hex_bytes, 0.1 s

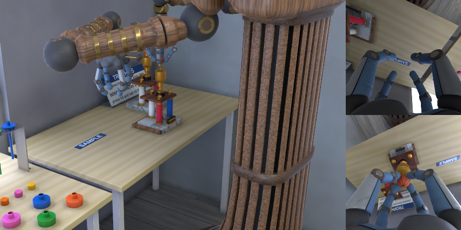R -49 539 2051, 0 100 0, -99 0 12, 32, tips 0 -25 178, 26 0 178, 0 26 178, -25 0 177. L -230 600 1779, 2 100 6, 57 4 -82, 63, tips 0 41 178, 41 0 179, 0 -42 179, -41 0 179. Base. Camera 874, 1 37 93, 100 -2 0

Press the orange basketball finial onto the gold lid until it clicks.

8027FF805800800800EAD8008267F27D78077F08017D97E88238097EF800800800800800800AD5800800800800800800800800800800800800800800800
